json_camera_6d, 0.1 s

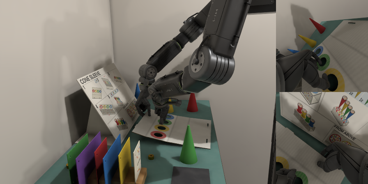R 47 108 1125, 48 87 -7, -81 47 35, 1, tips 13 34 103, 19 51 104, 2 46 105, -8 33 51, -18 33 46. L 110 133 1053, -8 95 30, -29 26 -92, 19, tips 13 -17 91, 15 -60 92, 5 -36 59, -8 -34 52, -18 -33 47. Base. Camera 440, -5 -96 -26
{"right": {"position": [0.047, 0.108, 1.125], "rotation": [-0.340, 0.109, -0.934, -0.808, 0.474, 0.350], "gripper": 0.001, "thumb": [0.013, 0.034, 0.103], "index": [0.019, 0.051, 0.104], "middle": [0.002, 0.046, 0.105], "ring": [-0.008, 0.033, 0.051], "little": [-0.018, 0.033, 0.046]}, "left": {"position": [0.110, 0.133, 1.053], "rotation": [0.954, 0.155, -0.255, -0.289, 0.263, -0.921], "gripper": 0.019, "thumb": [0.013, -0.017, 0.091], "index": [0.015, -0.060, 0.092], "middle": [0.005, -0.036, 0.059], "ring": [-0.008, -0.034, 0.052], "little": [-0.018, -0.033, 0.047]}, "base": [0.000, 0.000, 0.000]}

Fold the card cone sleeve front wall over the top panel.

{"right": {"position": [0.047, 0.108, 1.125], "rotation": [-0.339, 0.109, -0.934, -0.812, 0.468, 0.349], "gripper": 0.000, "thumb": [0.015, 0.052, 0.094], "index": [0.018, 0.042, 0.101], "middle": [0.004, 0.034, 0.098], "ring": [-0.008, 0.034, 0.049], "little": [-0.017, 0.033, 0.045]}, "left": {"position": [0.111, 0.129, 1.051], "rotation": [0.939, 0.264, -0.221, -0.291, 0.264, -0.919], "gripper": 0.005, "thumb": [0.015, -0.027, 0.090], "index": [0.015, -0.052, 0.091], "middle": [0.005, -0.037, 0.063], "ring": [-0.008, -0.034, 0.056], "little": [-0.017, -0.033, 0.050]}, "base": [0.000, 0.000, 0.000]}
